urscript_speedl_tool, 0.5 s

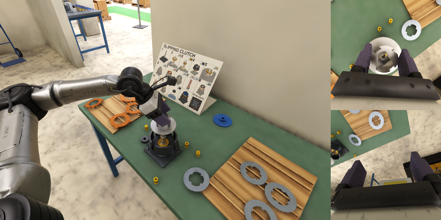R 320 177 109, 0 100 0, 52 0 -86, 94. L -3 397 429, 59 81 0, -1 0 -100, 56. Base. Camera 613, 0 65 76, 100 0 0

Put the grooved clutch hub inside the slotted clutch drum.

speedl(in_tool([0.000, 0.000, 0.000, 0.00, 0.00, 0.00]), a=5) # right
rq_move(0) # right
speedl(in_tool([-0.020, -0.001, 0.026, 0.00, -0.02, 0.00]), a=5) # left
rq_move(136) # left
set_base([0.000, 0.000, 0.000])
